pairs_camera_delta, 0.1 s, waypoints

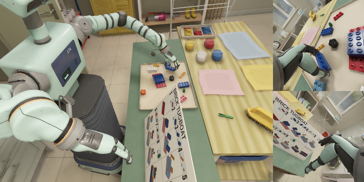R -67 160 402, 11 66 74, 97 9 -22, 81, tips 13 -10 103, 18 89 104, 3 90 105. L 232 -159 1067, 11 66 74, -85 -32 41, 59, tips 13 -2 105, 20 -73 105, 6 -73 105. Base. Camera 748, -11 -67 -74

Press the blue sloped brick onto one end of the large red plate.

R: position x=+1 y=+1 z=+0 rotation rx=+0.0 ry=+0.2 rz=-0.2 | L: position x=-22 y=+5 z=-8 rotation rx=-0.9 ry=-5.6 rz=-6.0 grip=-14 thumb thumb_x=+1 thumb_y=-18 thumb_z=+0 index index_x=-1 index_y=+9 index_z=+0 middle middle_x=+0 middle_y=+9 middle_z=-1 | base forward=+0 left=+0 turn_left=+0.0
